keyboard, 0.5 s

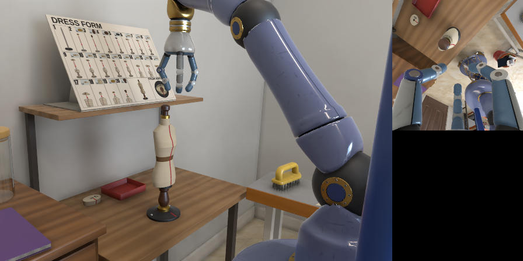R -48 75 917, 0 100 -1, 91 0 -41, 49, tips 0 -33 147, 28 17 147, -28 17 147. Base. Camera 492, 1 21 98, 100 -4 0

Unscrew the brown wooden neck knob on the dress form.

B 51 1 0.0
